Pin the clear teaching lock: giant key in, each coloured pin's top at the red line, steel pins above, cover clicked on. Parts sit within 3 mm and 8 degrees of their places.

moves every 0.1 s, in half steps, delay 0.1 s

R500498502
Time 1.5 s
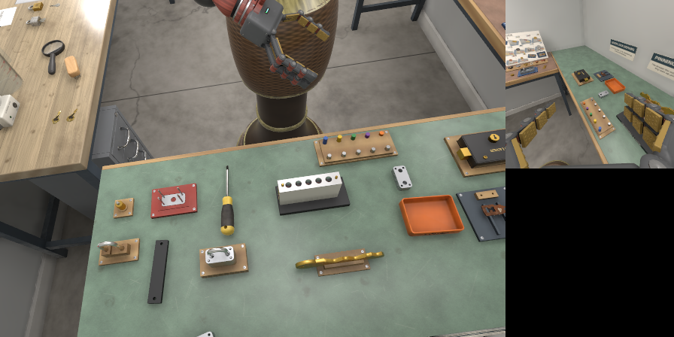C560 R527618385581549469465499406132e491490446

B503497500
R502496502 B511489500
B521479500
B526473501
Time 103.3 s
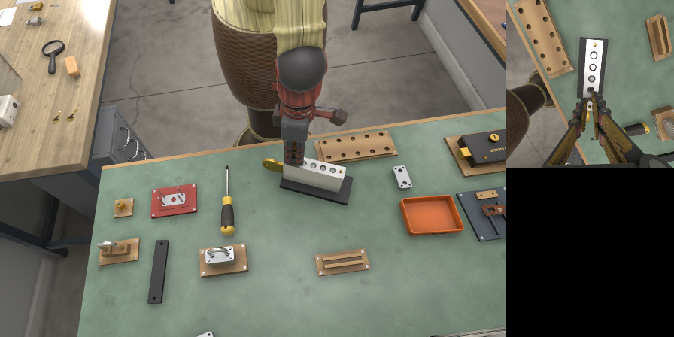C560 R512658348500600499477499403009e507502408

hold
R500496502500500500510
hold
R498496502
hold
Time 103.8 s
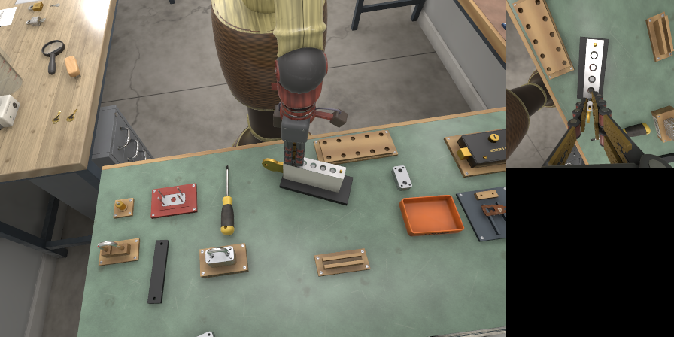C560 R512658348500600500477500403012e507502408

hold
hold
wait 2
R498472502500500500527
R494444499500502500500
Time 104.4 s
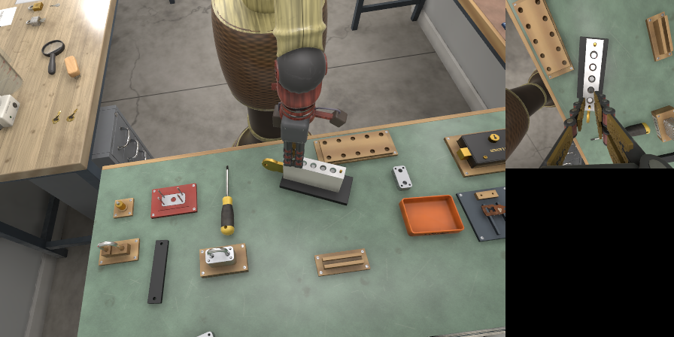C560 R512658348500600500477500403019e507502408

R478432488498508500500
R458440477500518500500
R440462462500528498500
R428482449500534498500
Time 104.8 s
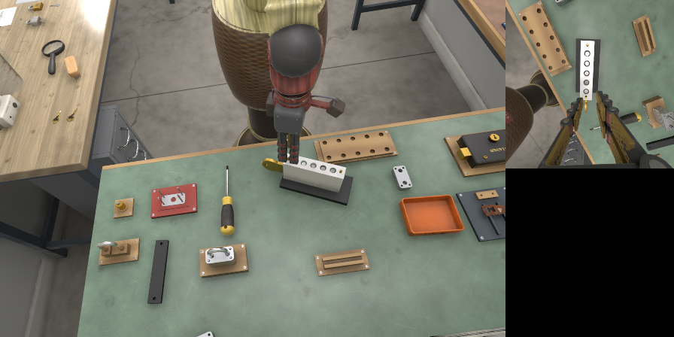C560 R508646345500600499471499404032e505497414

R423496448502538500500
R421498448500538502500
R420498450500538502500
R422498452500538502500
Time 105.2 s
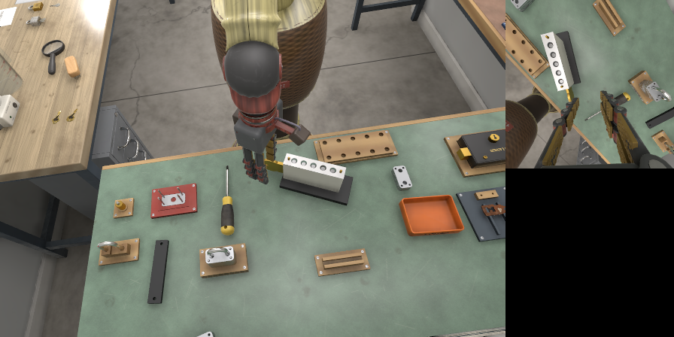C560 R492644334500600500447500415046e497500408

R422498450500538502500
R423500448498538502500
R423500448498538502500
R423498448498538502500
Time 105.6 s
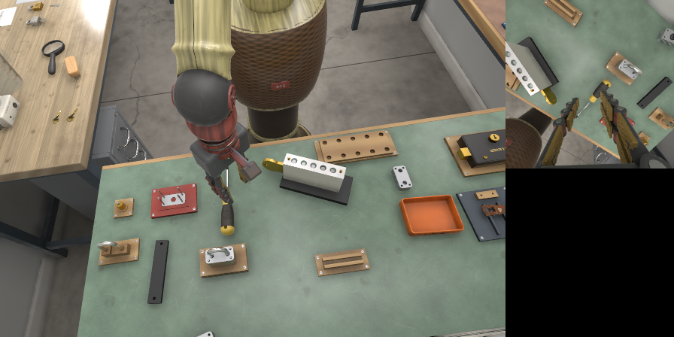C560 R475644322500600500425500434046e489506401

R423496448498538502500
R424498450500538502500
R425498448500536502500
R423500448500536502500
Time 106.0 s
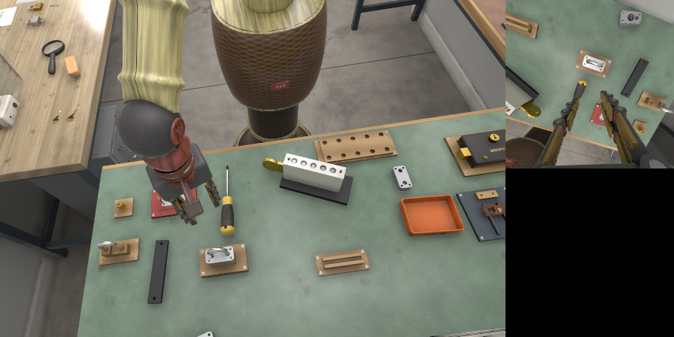C560 R458644311500600500409500457046e481514394

R425500448498538502500
R426502451498538502500
R433510456498536502500
R440528462498534502500
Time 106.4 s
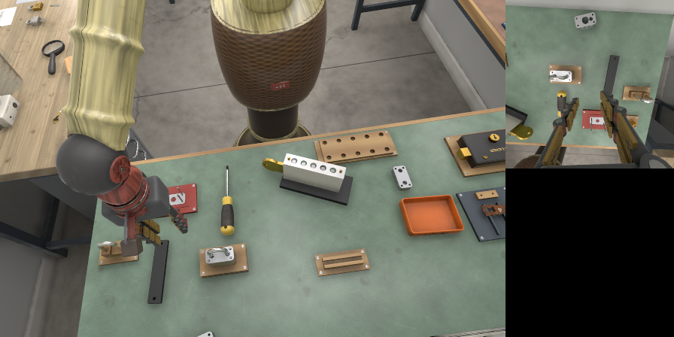C560 R441645299500600500401500484046e472524386

R450554466498520502500
R457576471
R469582480500500500500
R480574488
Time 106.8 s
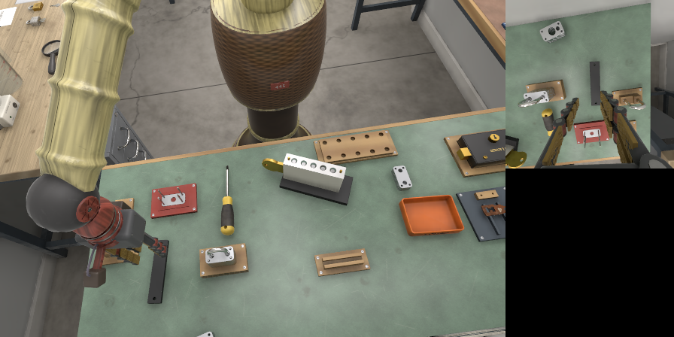C560 R429656291500600500400500500046e465539379

R489556494498500502500
R494536499
R500514500
R502502502
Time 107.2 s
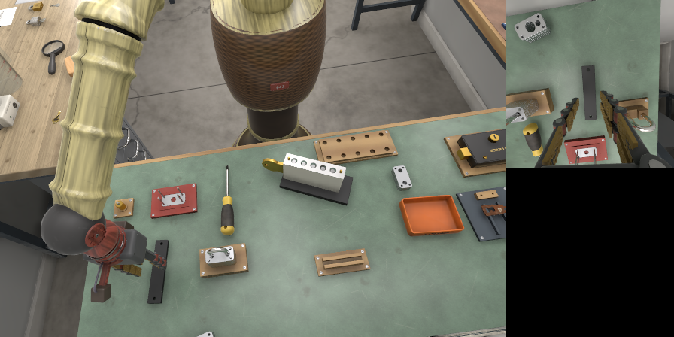C560 R425670289500600500400500500046e462550375

hold
hold
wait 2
R504496503
R507494505
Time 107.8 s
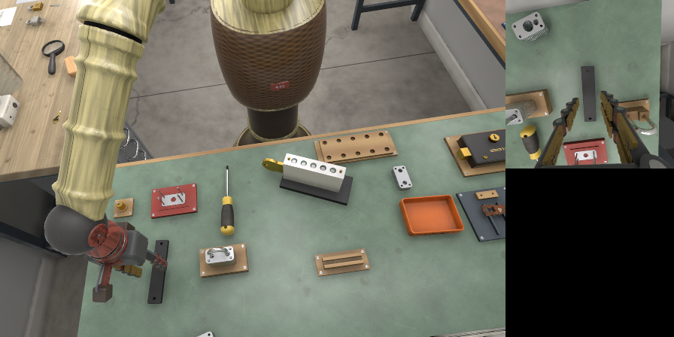C560 R425670289500600500400500500046e462551375

hold
hold
hold
hold
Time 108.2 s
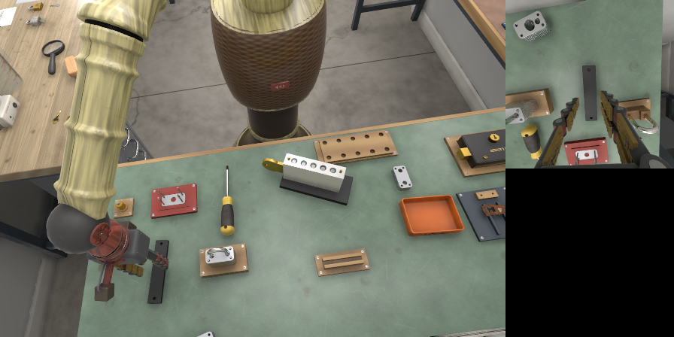C560 R426670289500600500400500500046e462550375

hold
R502496502
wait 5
R502516500
R500536498
R502546500
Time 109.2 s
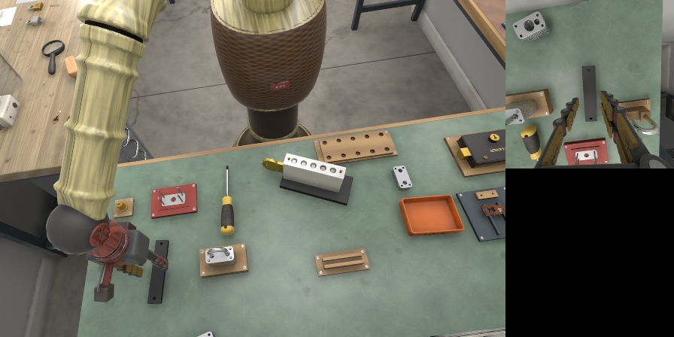C560 R426671289500600500400500500046e462551375

R502536500
R502516502
R501500504
Re499506494
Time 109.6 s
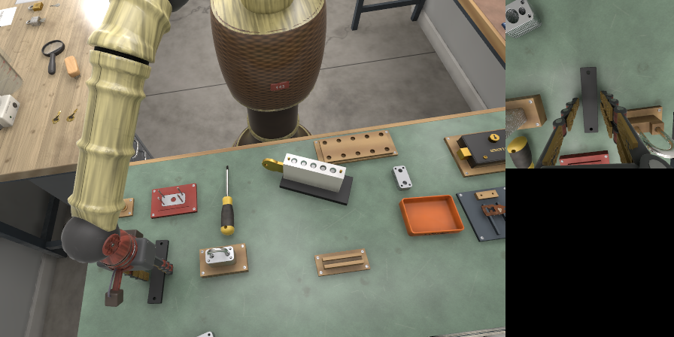C560 R426680288500600500400500500046e461557373

R503496505498500500477
hold
hold
hold
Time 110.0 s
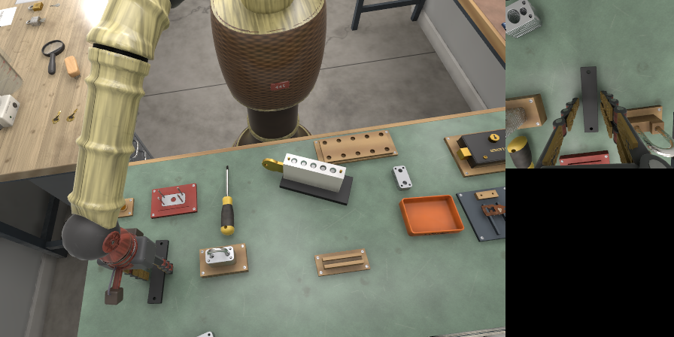C560 R426680288500600499400500500046e461556373

hold
hold
hold
hold
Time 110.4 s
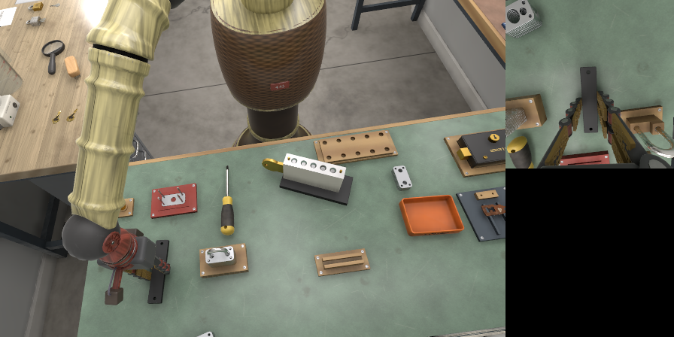C560 R426680288500600499400500500031e461556373

hold
hold
R502470502
R502442502
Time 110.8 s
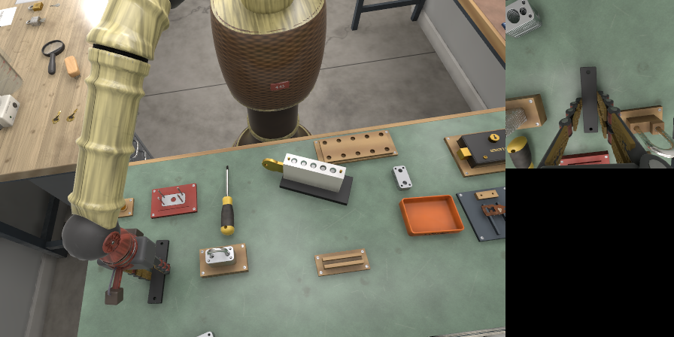C560 R426680288500600499400500500031e461556373

R502410502
R503398505
R502388502
R505392505502498500500
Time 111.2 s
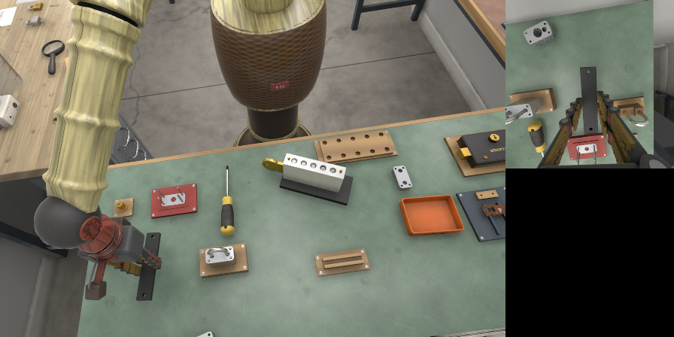C560 R426661288500600498400500500031e462546376

R524406515502492500500
R546426525502484500500
R570454540500474500500
R586480551500468500500
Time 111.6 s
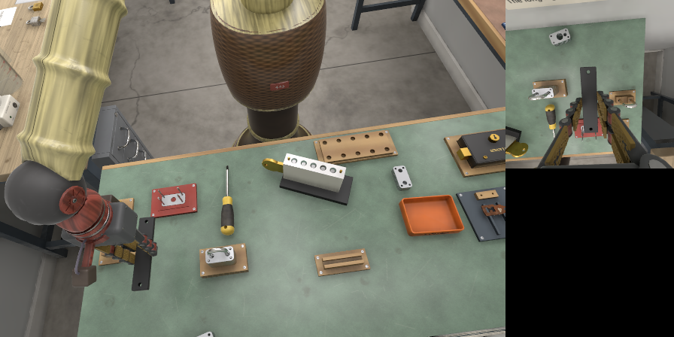C560 R432644292499600499400499492031e467532382

R595494555502466500500
R595496555502464498500
R593496555502464498500
R591496555500466498500
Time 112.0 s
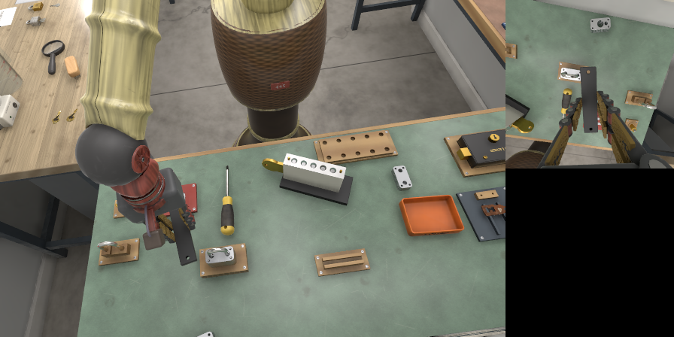C560 R452643303499600499406499466031e477519389

R593496555500466498500
R593496555500464500500
R595496555502464500500
R595498555502466498500
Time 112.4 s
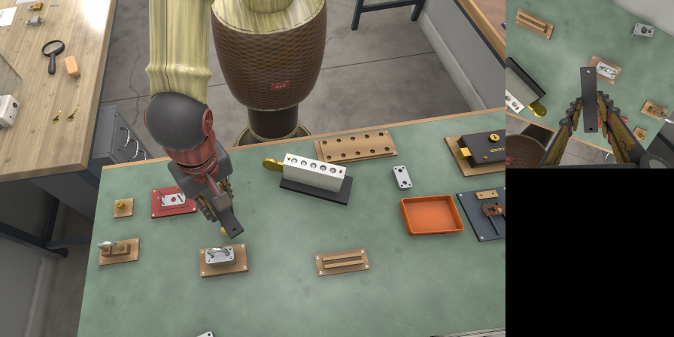C560 R472643314499600498418498443031e486510396

R594498553502466498500
R591498555500466498500
R591496555500464498500
R593496555500464498500
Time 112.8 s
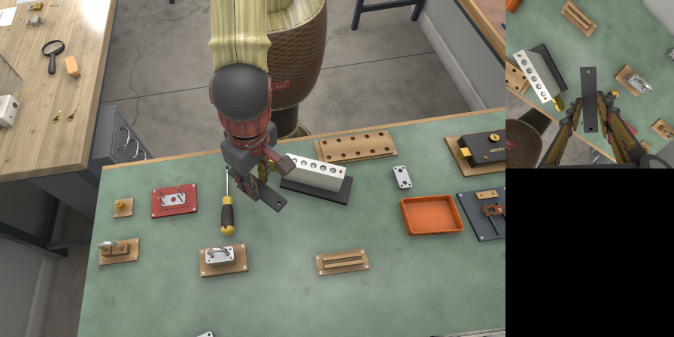C560 R492644325499600499435499424031e496504403

R593498555500466500500
R590498552502466500500
R579504546502468498500
R568512540500474498500
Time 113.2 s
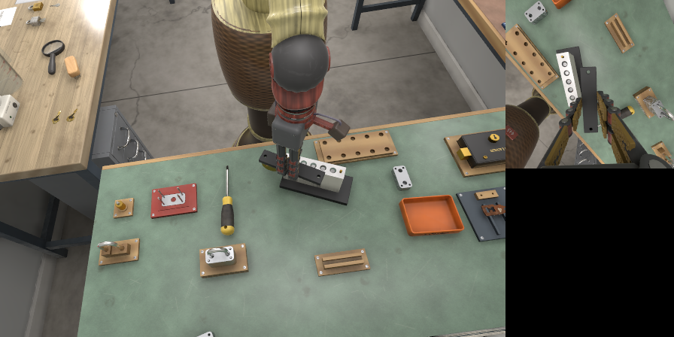C560 R511644336499600499457499410031e506499409

R551520532500486498500
R538524526
R527526518
R518524514500500498500
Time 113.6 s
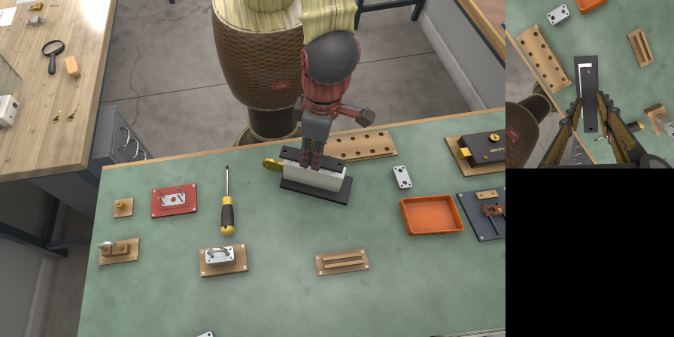C560 R522649342499600499465499406031e511500411

R508512510
R501502504
hold
Re505496485
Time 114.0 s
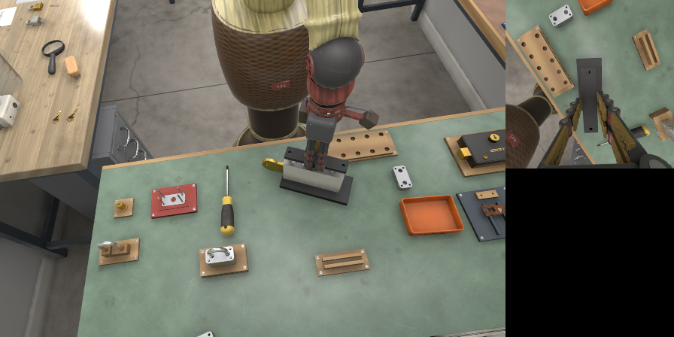C560 R524652344500600499466499406031e513501409

R498496502
hold
hold
hold
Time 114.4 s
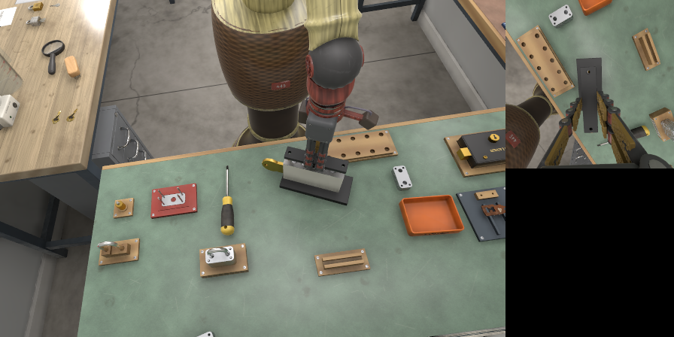C560 R524652344500600500465500406031e513501409

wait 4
R494498501
hold
hold
R498496502
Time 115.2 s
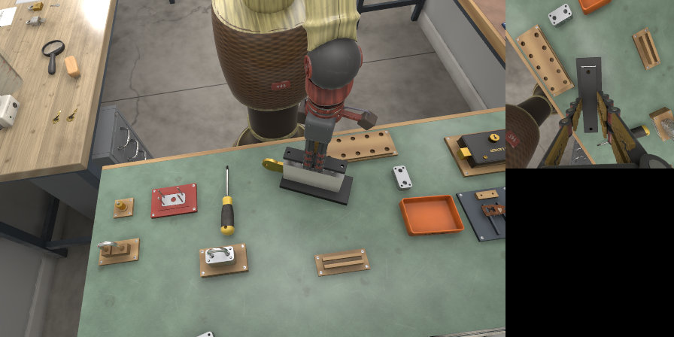C560 R524652343500600500465500406031e513501408

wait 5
R498506502
R498516500
R498520500
R498516500
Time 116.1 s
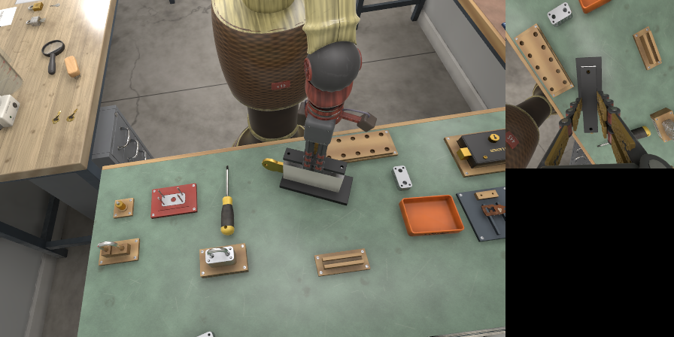C560 R524654343500600500465500406031e513502407

hold
R497500504
hold
hold
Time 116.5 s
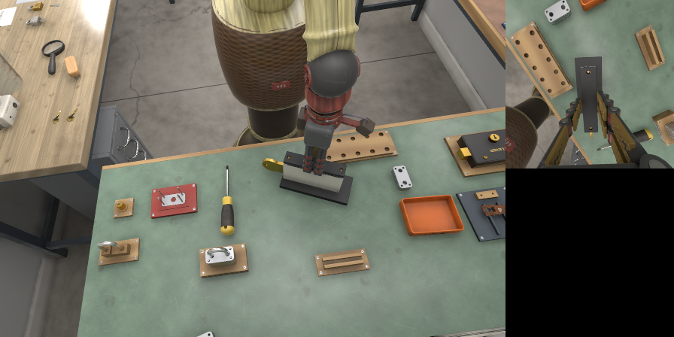C560 R524656343500600499465499406031e513503406

hold
R498504502
R498512502
R498518502
R498524502
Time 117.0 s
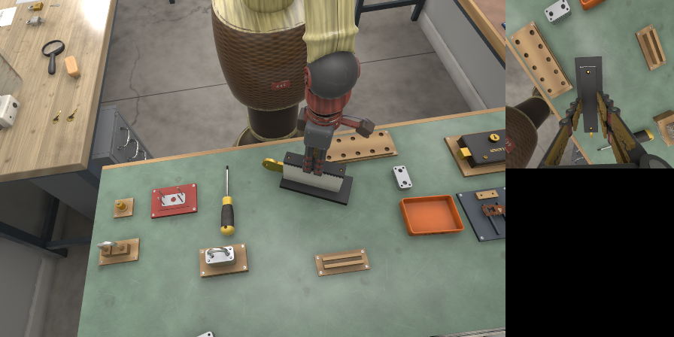C560 R524657343500600500465500406031e513504405

R498524502
hold
hold
R498516502
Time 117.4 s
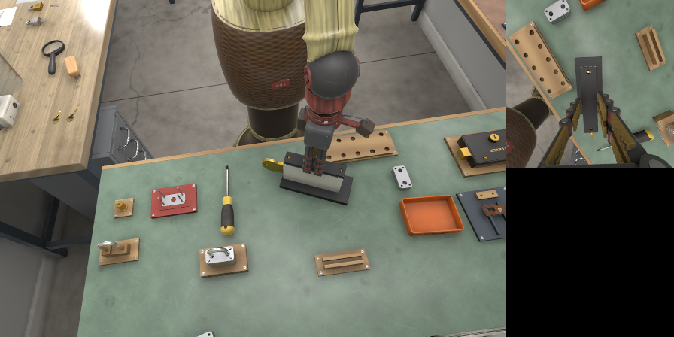C560 R524657343500600500465500406031e514504404

R498506502
R498498502
R498492502
hold
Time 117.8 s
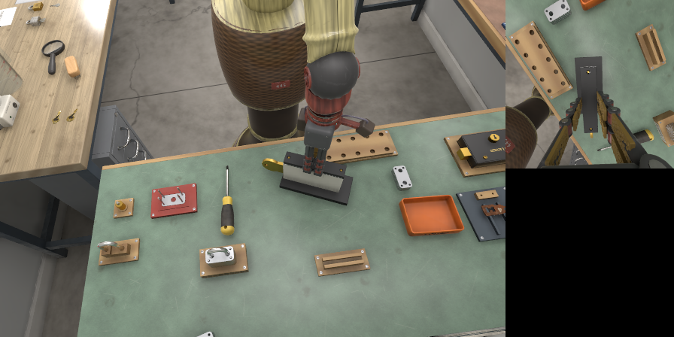C560 R524657343500600500466500406031e513504405

hold
R498494502
R498496502498500500515
hold
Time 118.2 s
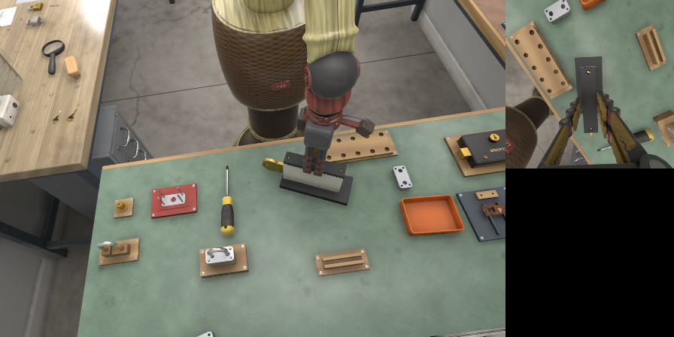C560 R524657343500600500466500406031e513504405

hold
hold
hold
R497498504500500500500
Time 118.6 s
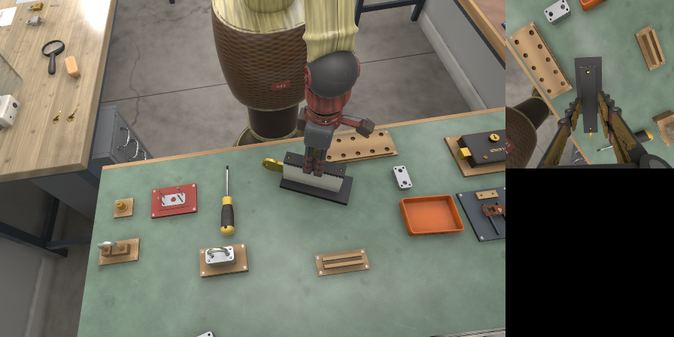C560 R524657343500600499466499406038e513503405

hold
hold
R498492502
R498470502
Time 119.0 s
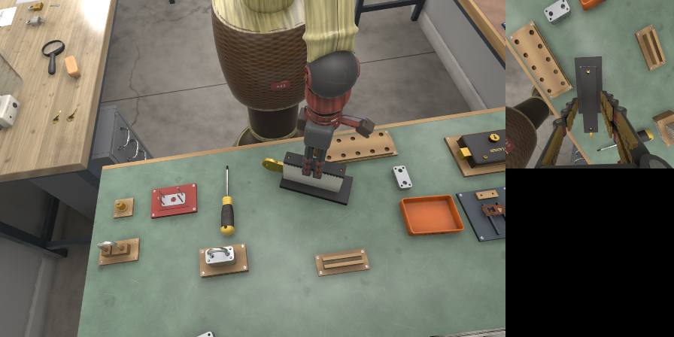C560 R524657343500600499466499406046e513503405

R497446504498500498500
R498444508494506489500
R498458510488512479500
R498470510483514474500
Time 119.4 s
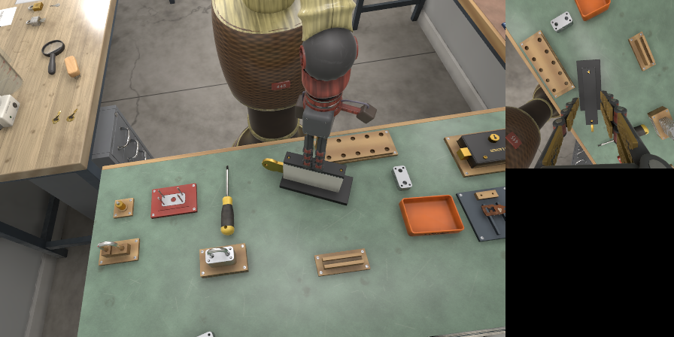C560 R524648344505600496463498407046e511498412

R498474510483516472500e470482531
R498476510483516470500e470486531
R498476508481516470500
R498476510481516470500
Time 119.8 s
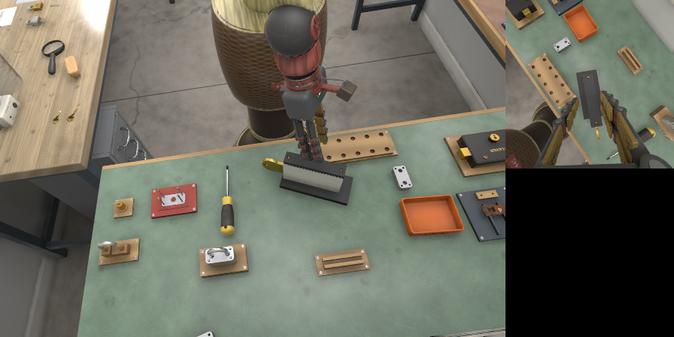C560 R524643346524595482452495412046e505493420

R498474512481516470500
R498474512481516470500
R498476510481516470500
R498476508481516470500
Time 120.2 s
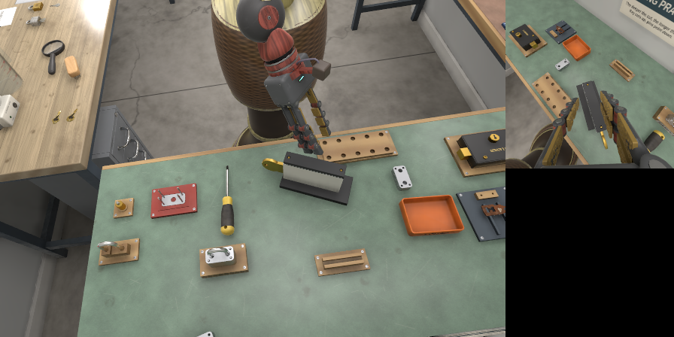C560 R524638348541585465441495420046e500495432

R498476510481516470500
R498478510483514474500
R498480508486512479500
R499486504491510484500
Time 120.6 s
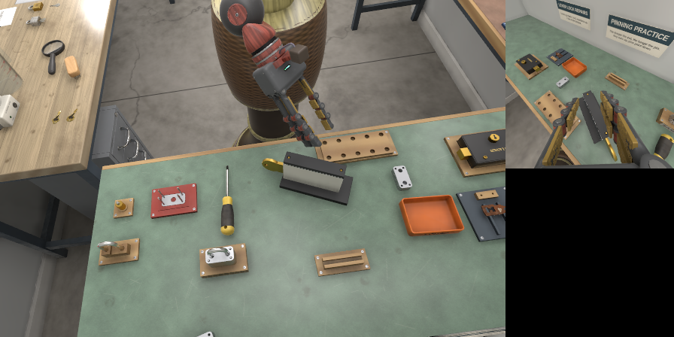C560 R523634350552570450432498427046e497499441

R499490504494506491500
R500494502497502495500
hold
hold
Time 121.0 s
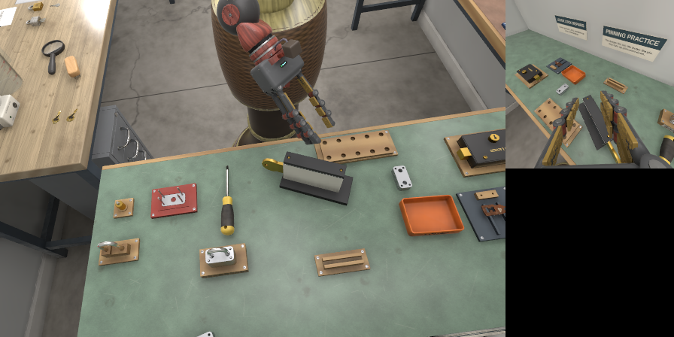C560 R524632350554564446429500429046e497501444

hold
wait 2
R499496504
hold
R499498504
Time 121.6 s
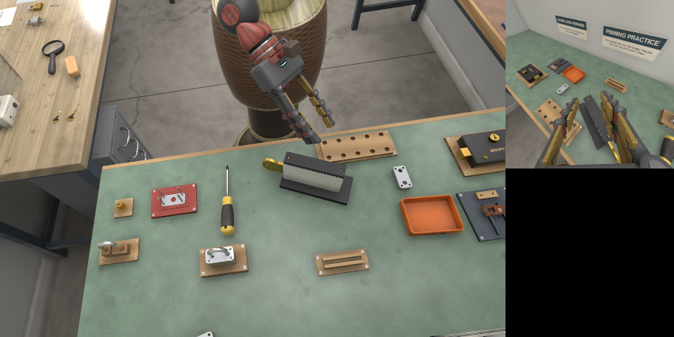C560 R524632350554564446429500429046e497501444

hold
hold
hold
hold
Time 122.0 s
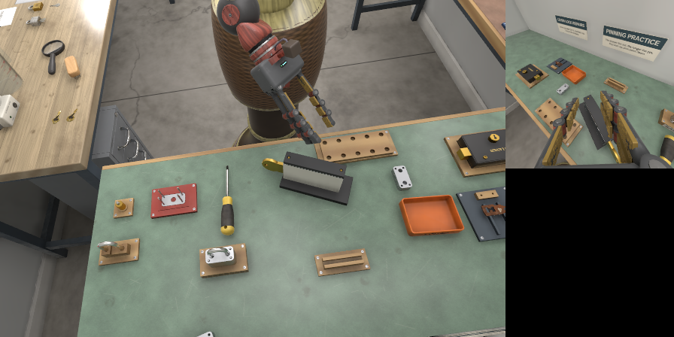C560 R524633350554564446429500429046e497501444

hold
hold
hold
hold
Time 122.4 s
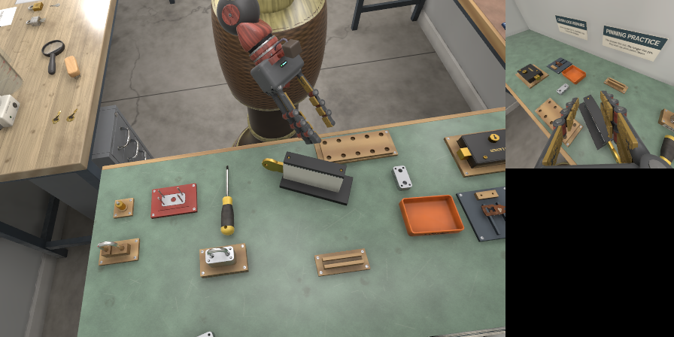C560 R524633350554564446429500429046e497501444

hold
hold
hold
hold
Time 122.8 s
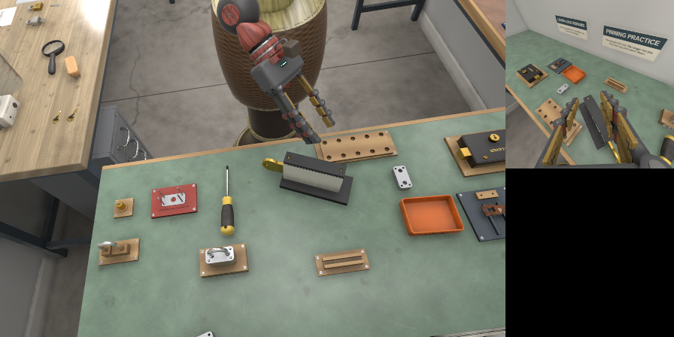C560 R524633350554564446429500429046e497501444

done
